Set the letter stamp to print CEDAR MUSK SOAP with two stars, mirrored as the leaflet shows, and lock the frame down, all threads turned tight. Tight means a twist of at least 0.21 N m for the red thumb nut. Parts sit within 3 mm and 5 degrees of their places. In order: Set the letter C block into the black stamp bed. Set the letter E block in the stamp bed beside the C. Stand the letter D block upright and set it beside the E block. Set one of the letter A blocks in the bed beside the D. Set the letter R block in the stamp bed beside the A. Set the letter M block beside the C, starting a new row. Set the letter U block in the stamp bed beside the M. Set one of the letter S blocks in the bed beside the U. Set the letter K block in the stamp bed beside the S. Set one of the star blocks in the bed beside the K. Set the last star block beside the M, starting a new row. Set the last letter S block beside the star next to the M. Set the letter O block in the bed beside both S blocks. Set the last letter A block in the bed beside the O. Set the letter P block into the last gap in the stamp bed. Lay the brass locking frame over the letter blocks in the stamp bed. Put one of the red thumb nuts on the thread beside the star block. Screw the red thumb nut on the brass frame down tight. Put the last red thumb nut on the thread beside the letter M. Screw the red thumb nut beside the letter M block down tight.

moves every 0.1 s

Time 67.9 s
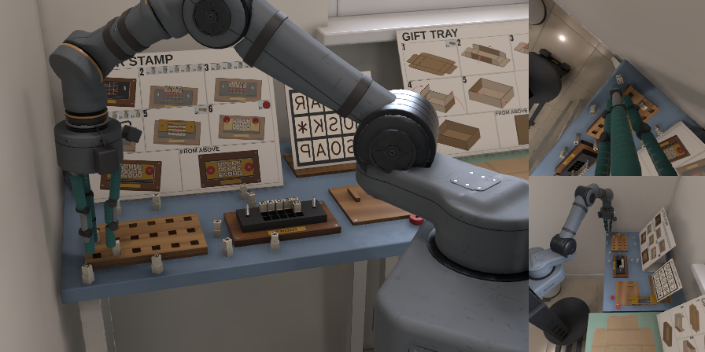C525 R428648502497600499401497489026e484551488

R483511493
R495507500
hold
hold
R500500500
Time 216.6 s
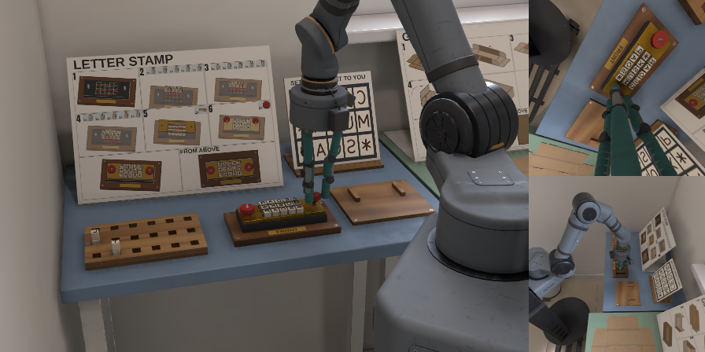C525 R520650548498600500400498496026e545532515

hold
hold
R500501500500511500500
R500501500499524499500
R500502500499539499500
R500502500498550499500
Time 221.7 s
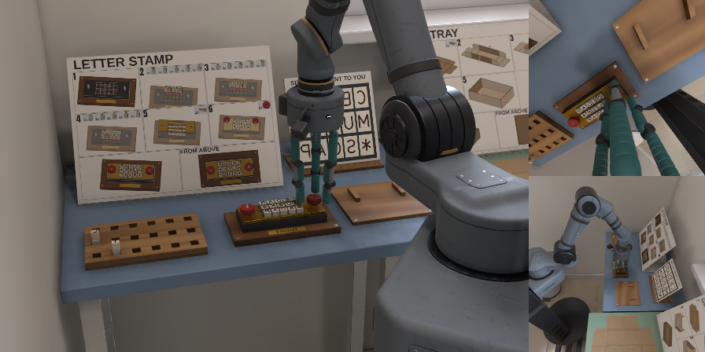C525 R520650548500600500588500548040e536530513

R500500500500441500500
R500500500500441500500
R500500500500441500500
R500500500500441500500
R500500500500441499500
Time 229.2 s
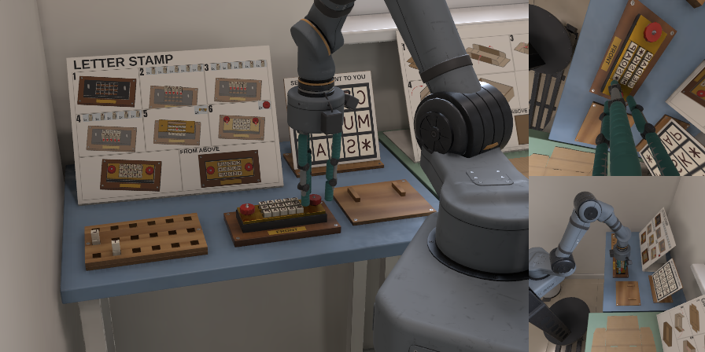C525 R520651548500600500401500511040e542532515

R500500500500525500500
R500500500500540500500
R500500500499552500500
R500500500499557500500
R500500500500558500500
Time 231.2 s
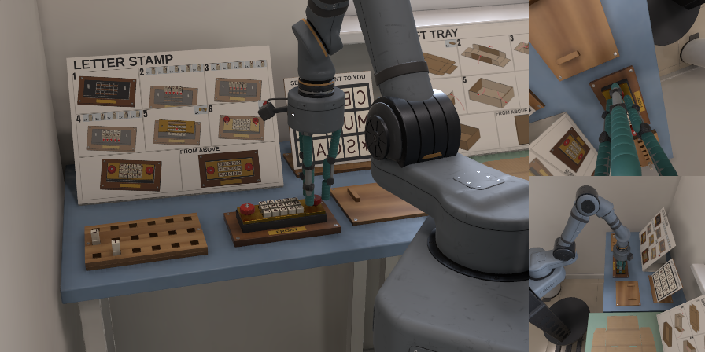C525 R520651547500600500557500418027e533530512

R500499501500558500500
R500499501500559500500
R500499501500559501500
R500499501500559501500
R500499501500555500500
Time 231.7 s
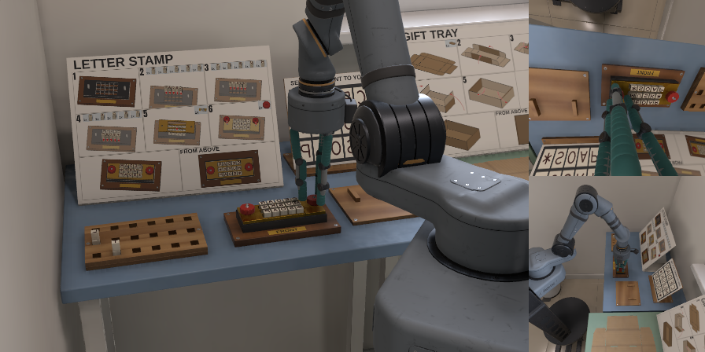C525 R520651547500600500443500418027e530531510

R500499501500534500500
R500499501500512500500
hold
hold
R500499501500489500513
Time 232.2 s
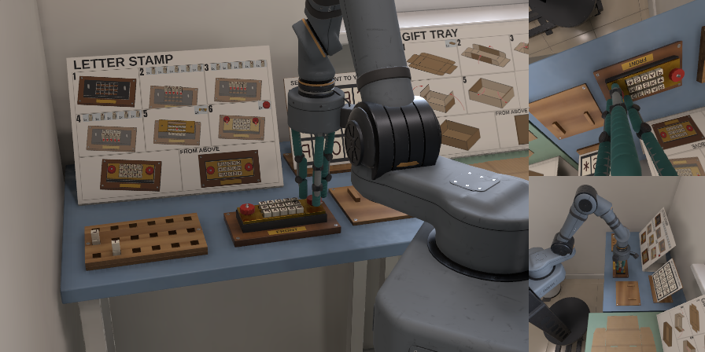C525 R520651547500600500421500439027e530532510

R500499501500475500500
R500499501500459500500
R500500499500447500500e506497505
R500500499501442500500
R500500500501442500500
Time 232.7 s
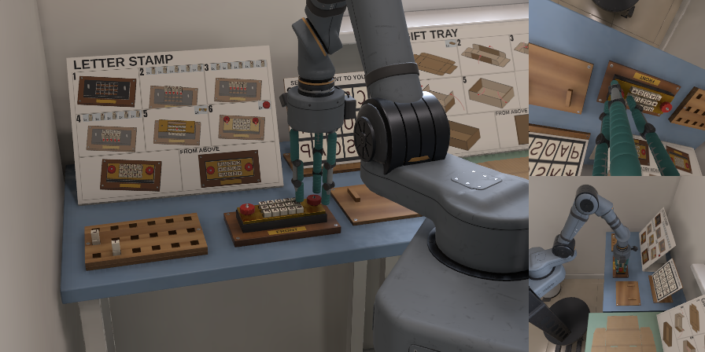C525 R520651548500600500487500401040e532530511

R500500499500442499500
R500500500500441499500
R500500500500441500500
R500500500500442500500
R500500500500442500500
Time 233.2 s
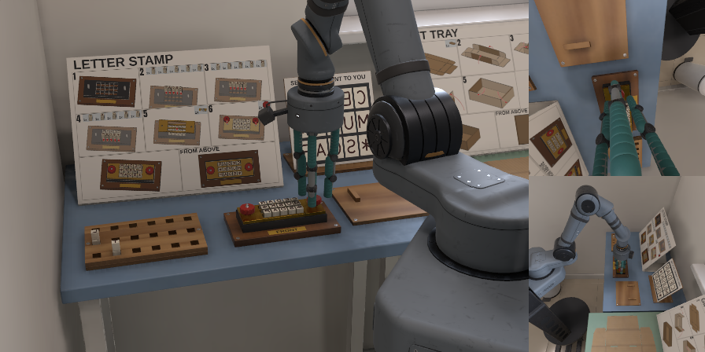C525 R520651548500600500576500435040e534530512

R500500500500441500500
R500500500500441500500
R500500500500442500500
R500500500500442500500
R500500500500441500500
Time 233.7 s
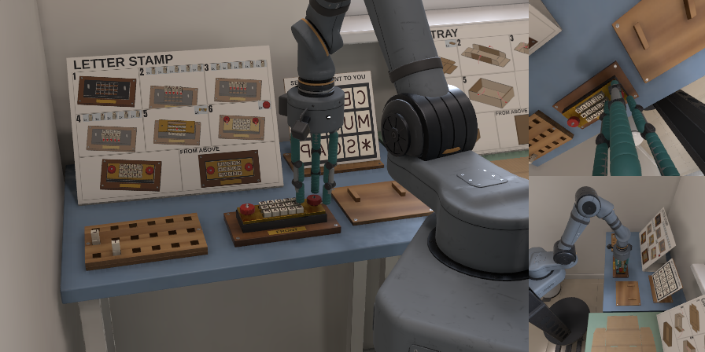C525 R520651548500600500588500548040e537530514

R500500500500441500500
R500500500500442499500
R500500500500442499500
R500500500500441500500
R500500500500441500500
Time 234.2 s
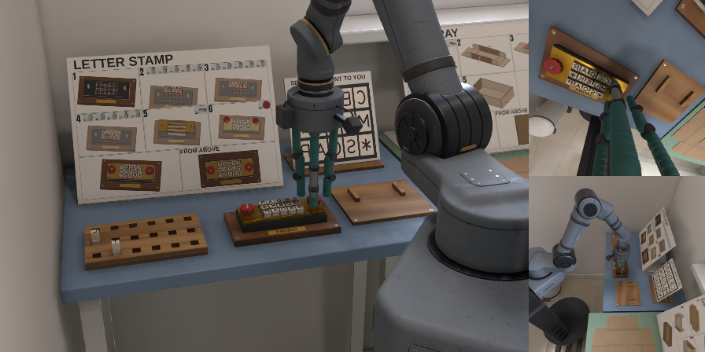C525 R520651548500600500496500600040e539531515

R500500500500441500500
R500500500500442500500
R500500500500442500500
R500500500500441500500
R500501500500445500500
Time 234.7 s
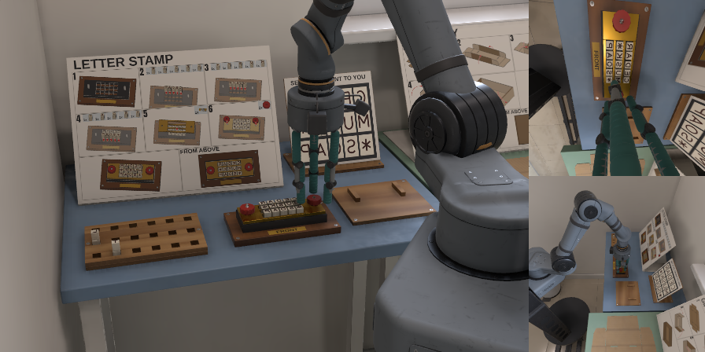C525 R520651548500600500409500541040e542531515

R500501500501466500500
R500500500501488500500
R500500500
hold
hold
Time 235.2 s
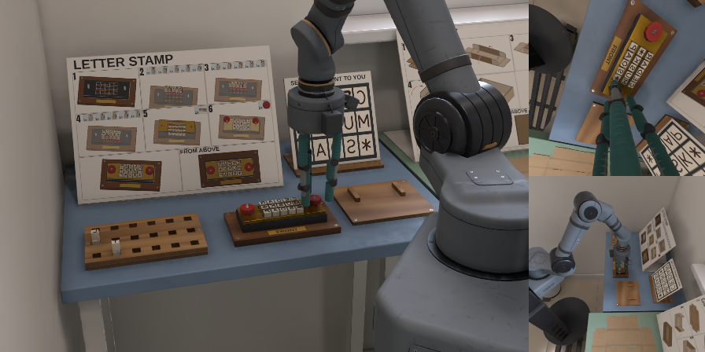C525 R520651548500600500401500512040e542532515

hold
R500500500500511500481
R500500500499525500500
R500500500499540500500
R500500500500552500500
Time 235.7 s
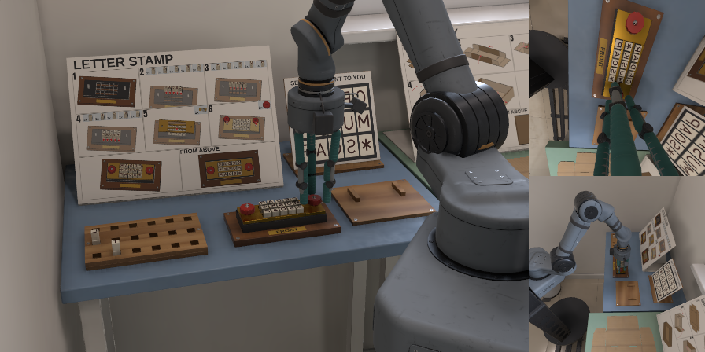C525 R520651548500600500411500545029e541532516

R500500499500557500500
R500500501500559500500e500500499
R500500501500559501500
R500500501500559501500
R500500501500559500500
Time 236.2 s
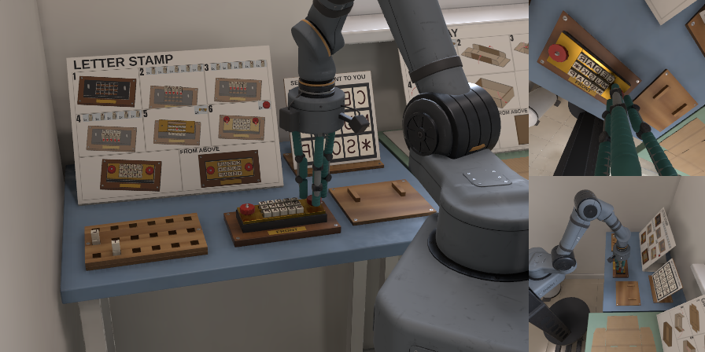C525 R520651547500600500499500600026e540531515

R500500501499559500500
R500500501500558501500
R500500501500559501500
R500500501500559500500
R500500501500559500500
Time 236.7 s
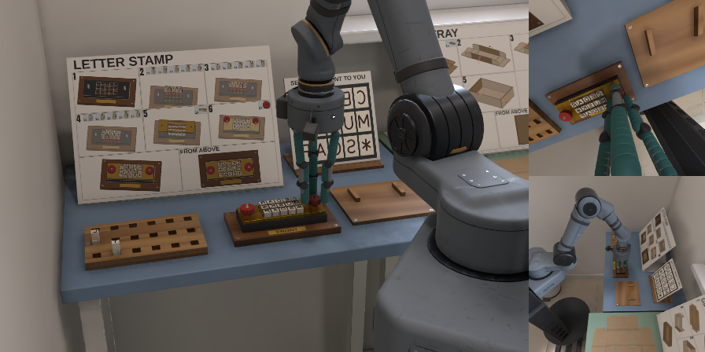C525 R520651547500600500583500555026e537531514

R500500501500558501500
R500500501500558501500
R500500501500559500500
R500499501500559500500
R500499501500559500500
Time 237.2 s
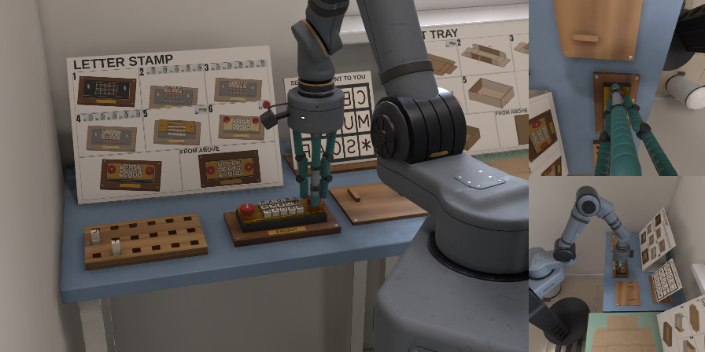C525 R520651547500600500581500441026e534530513

R500499501500559500500
R500499501500558500500
R500499501500558500500
R500499501500559501500
R500499501500559501500
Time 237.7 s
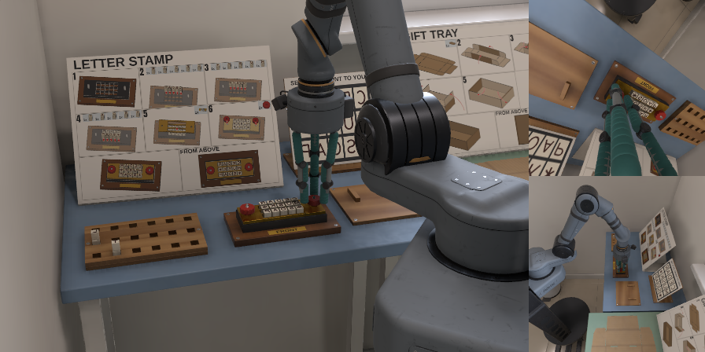C525 R520651547500600500484500401026e531531511

R500499501500559500500e497500498
R500499501500555500500
R500499501500534500500
R500499501500512500500
hold
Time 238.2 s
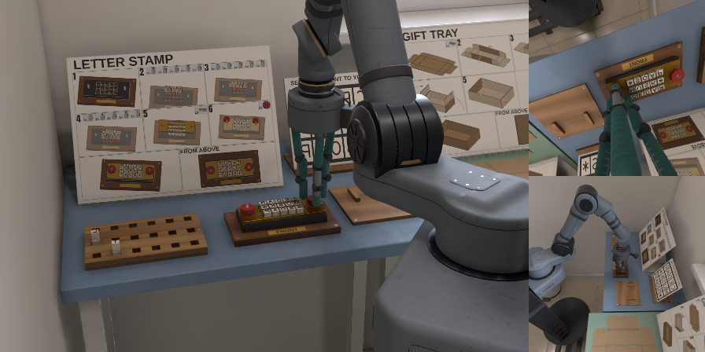C525 R520651547500600500421500439026e530531510

hold
R500499501500488500514
R500499501500475500500
R500499501500460500500
R500500500500448499500
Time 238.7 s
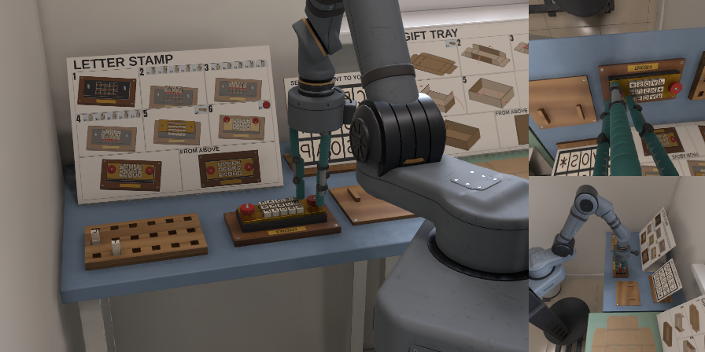C525 R520651548500600500446500416039e531531511

R500500499501442500500
R500500499500441500500
R500500499500441500500
R500500500500441500500
R500500500500441500500
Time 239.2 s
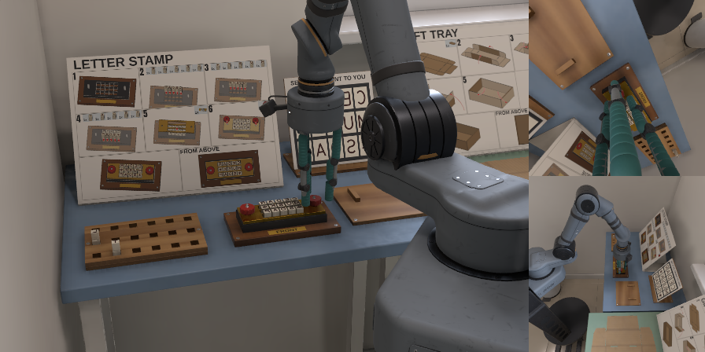C525 R520651548500600500541500409040e533530512

R500500500500441500500
R500500500500442500500
R500500500500442500500
R500500500500441500500
R500500500500441500500
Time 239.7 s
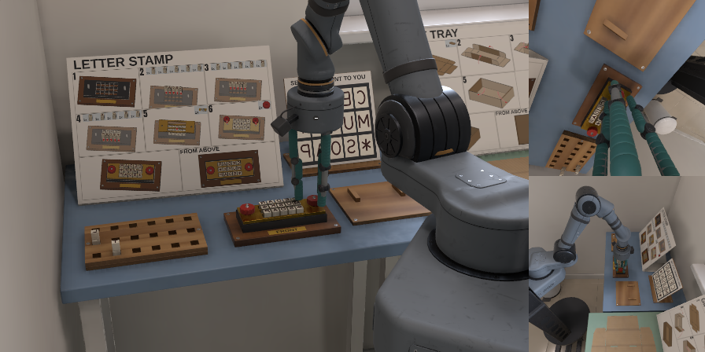C525 R520651548500600500600500507040e535530513

R500500500500441500500
R500500500500441500500
R500500500500441500500
R500500500500442500500
R500500500500442500500
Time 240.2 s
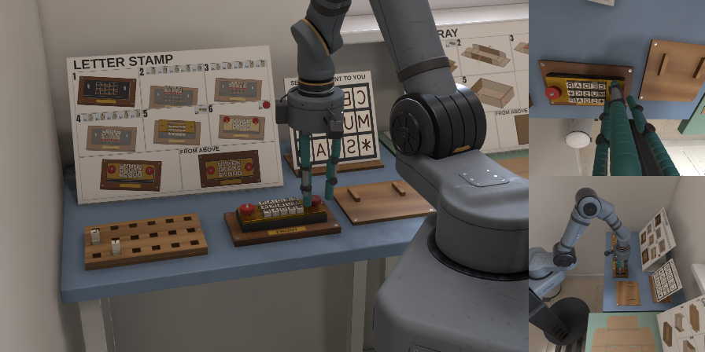C525 R520651548500600500538500592040e538530514

R500500500500441500500
R500500500500441500500
R500500500500441500500
R500500500501441500500
R500500500501441500500
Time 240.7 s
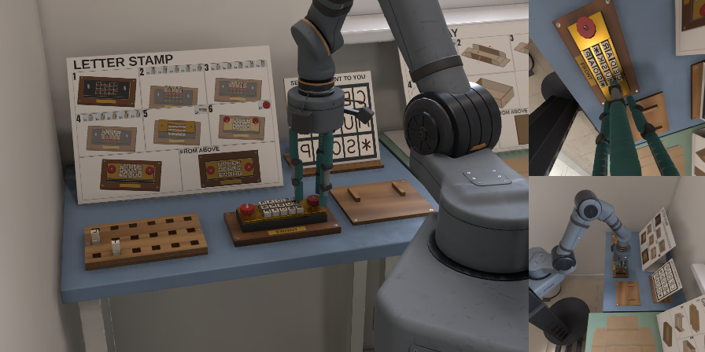C525 R520651548500600500434500575040e541531515

R500500500500441500500
R500501500500446500500
R500501500500466500500
hold
R500500500500498500500
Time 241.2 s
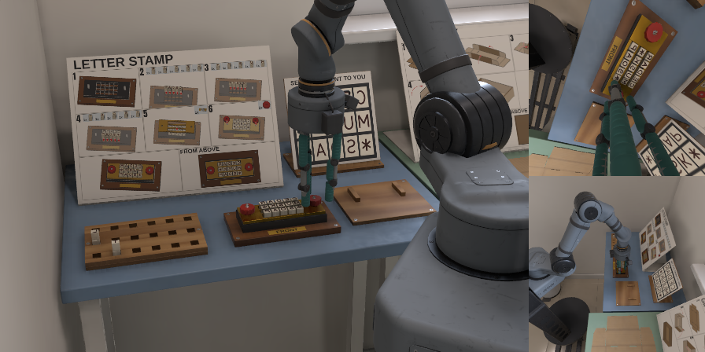C525 R520651548500600500401500510040e542532516

R500500500
hold
R500500500500502500481
R500500500500512500500
R500500500500523500500
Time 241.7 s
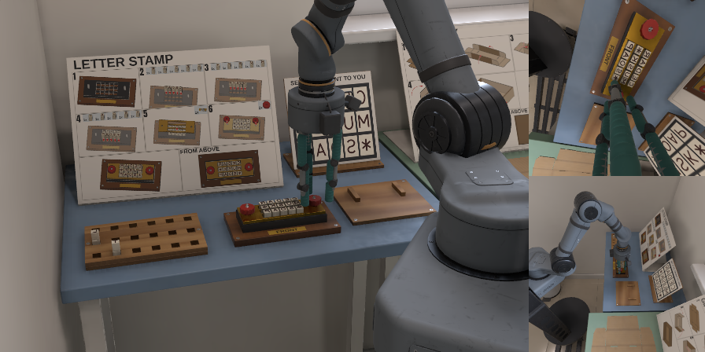C525 R520651548500600500402500522040e542532516

R500500500500536500500
R500500500500547500500e500500500
R500500500500552500500
R500500500499553500500
R500500501499553500500
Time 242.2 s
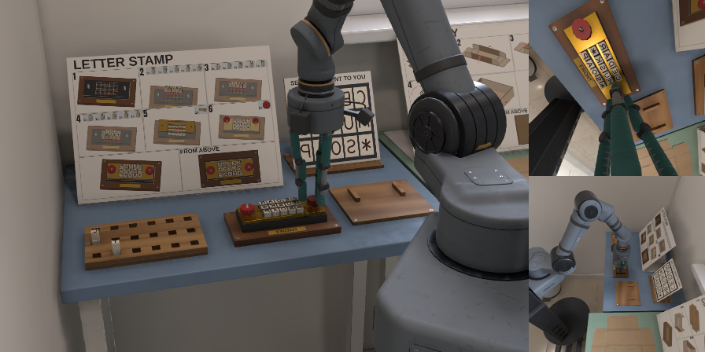C525 R520651548500600500457500590027e541531515

R500500501500552500500
R500500501500552500494
R500500501500553500500
R500500501500553501500
R500500501500552501500
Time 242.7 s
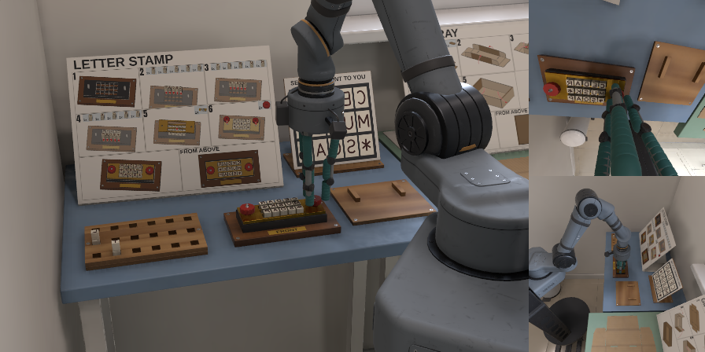C525 R520651547500600500551500586027e539531515

R500500501500552500500
R500500501500551500500
R500499501500545500500
R500499501500537500500
R500499501500534500500
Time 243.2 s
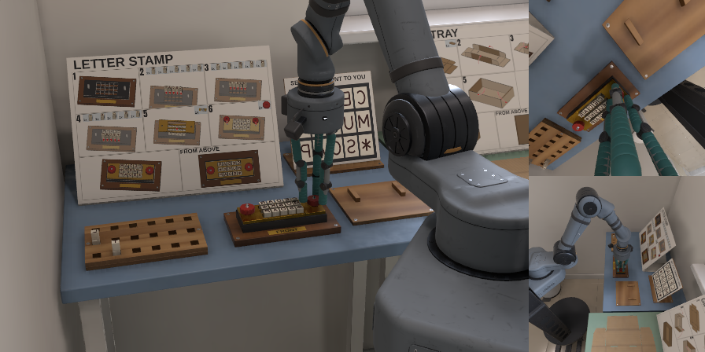C525 R520651547500600500597500526027e536530514

R500499501500533500500
R500499501501533500500
R500499501501533500500
R500499501500533500500
R500499501500533501500
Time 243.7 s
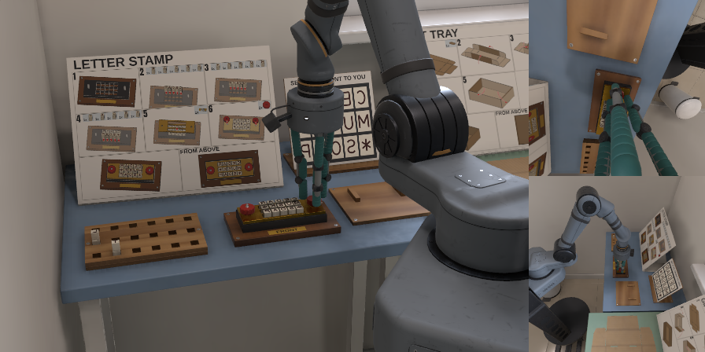C525 R520651547500600500593499464027e534530514

R500499501500533501500
R500499501500533500500
R500499501500533500500
R500499501501533500500
R500499501501533500500
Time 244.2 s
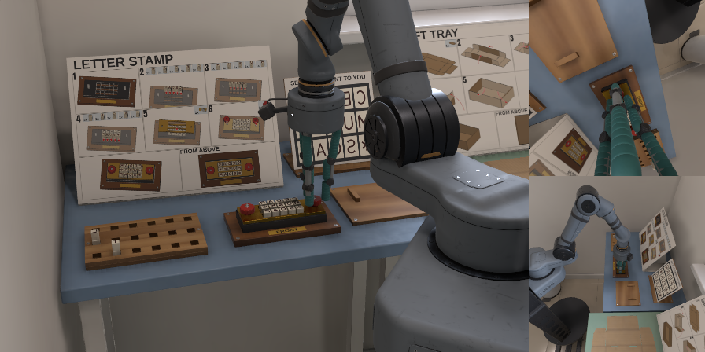C525 R520651547500600500555500416027e533530513

R500499501500533500500
R500499501500533500500
R500499501500533500500
R500499501500533500500
R500499501500533500500
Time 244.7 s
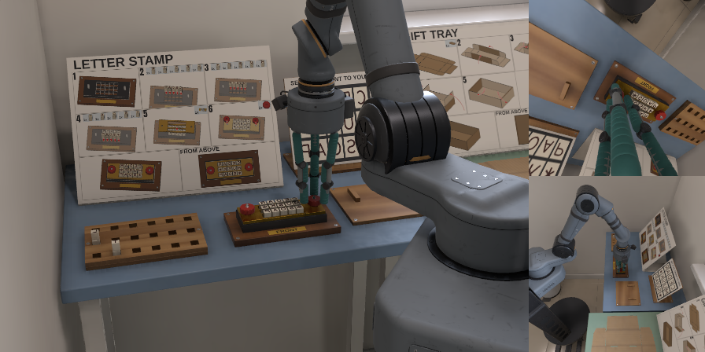C525 R520651547500600500495500400027e531531512

R500499501500533500500
R500499501500530500500
R500499501500519500500
hold
hold
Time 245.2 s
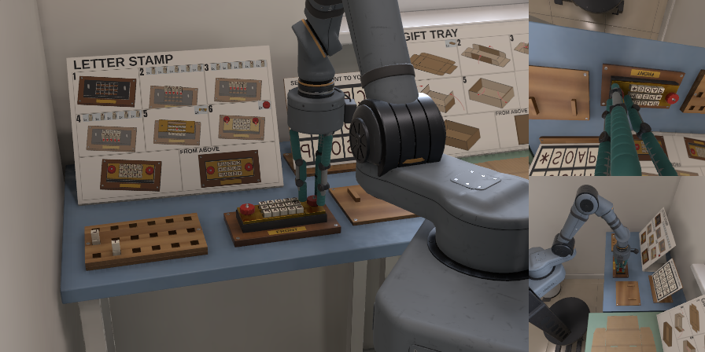C525 R520651547500600500455500411026e530531511

R500499501501488500513
R500498501501475500500
R500498501500460500500e507498503
R500500499500449499500
R501501499500443500500
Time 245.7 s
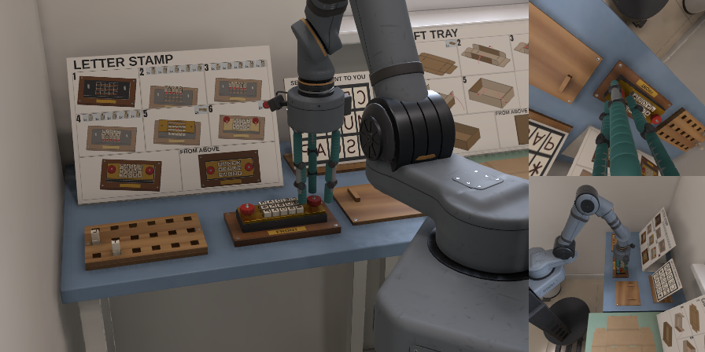C525 R520651548500600500508500400040e532530512

R499500499500442500500
R499500500500443500500
R500500500500443500500
R501500500500443500500
R500500500500442500500
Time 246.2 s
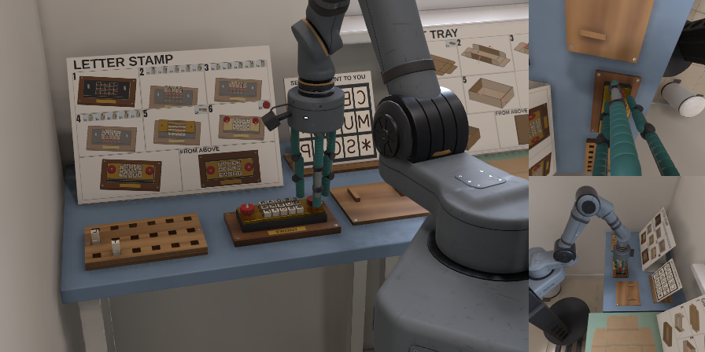C525 R520651548500600500596500471040e535530513

R500500500500442500500
R500500500500443500500
R500500500500443500500
R500501500500446499500
R500501500500467500500
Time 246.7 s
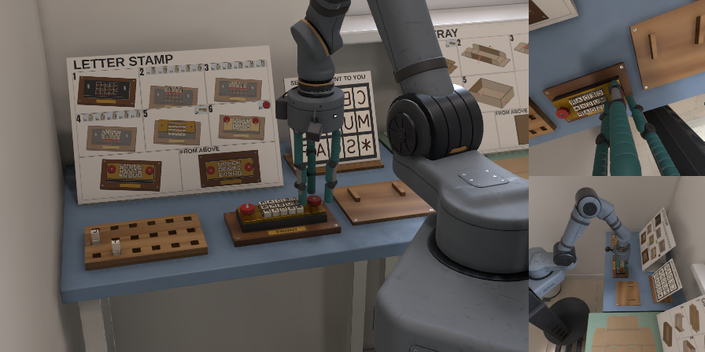C525 R520651548500600500579500562040e537530514

R500500500500489500500
R500500500500498500500
hold
hold
R500500500500512500481
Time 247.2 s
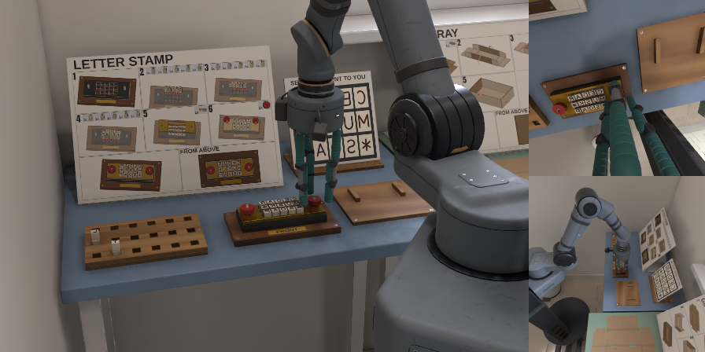C525 R520651548500600500572500570040e537530514

R500500500500523500500
R500500500500529500500
R500500500500532500500
R500500500500533500500
R500500501500533501500
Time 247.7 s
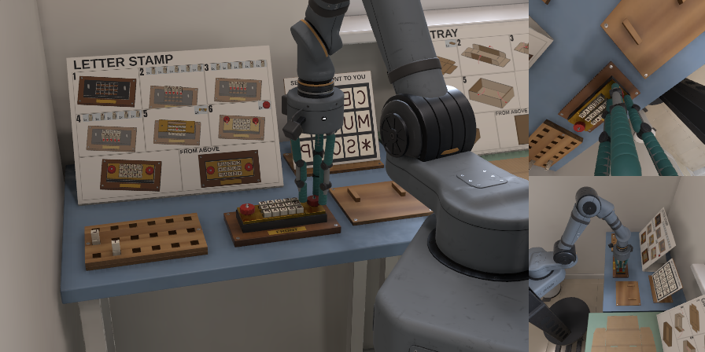C525 R520651547500600500597500523027e536530514

R500500501500533501500
R500500501500533500500
R500500501500533500500
R500500501500533500500
R500500501500533500500
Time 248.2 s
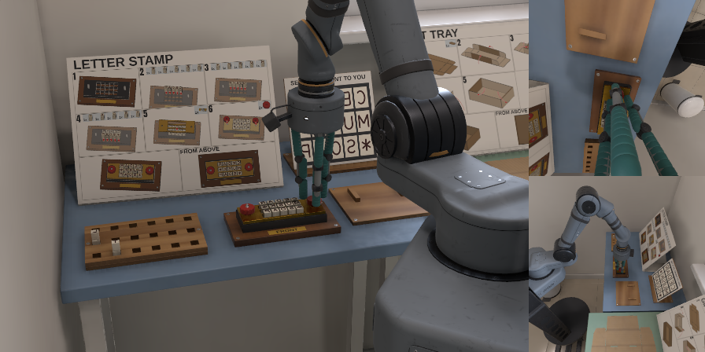C525 R520651547500600500590500456027e534530513

R500500501500533500500
R500500501500533500500
R500499501500533500500e501500500
R500499501500533500500
R500499501500533500500
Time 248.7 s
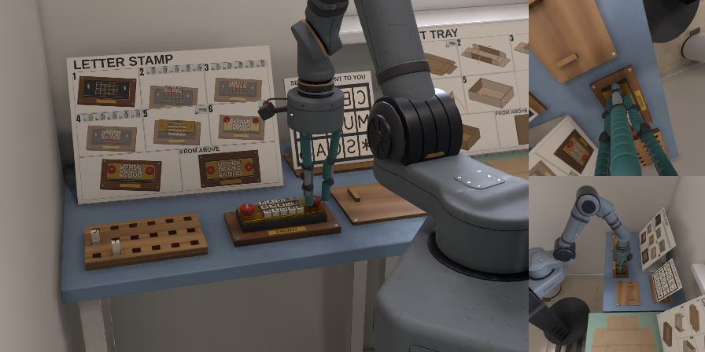C525 R520651547500600500547500412027e533530513

R500499501500533500500
R500499501500533500500
R500499501500533500500
R500499501500533500500
R500499501501533500500
